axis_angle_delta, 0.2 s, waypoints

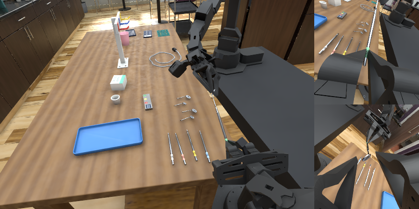R 323 -75 993, 3 87 -49, 61 37 70, 38. L 331 67 924, -5 -90 -44, -100 5 2, 5. Camera 537 320 1315, -10 -76 -64, -98 19 -7

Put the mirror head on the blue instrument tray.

right position: 0.0 0.0 0.0; rotation: 0.03 0.87 -0.49 24.5
left position: 0.0 0.0 0.0; rotation: -0.17 -0.24 -0.96 0.7; gripper: 0.0
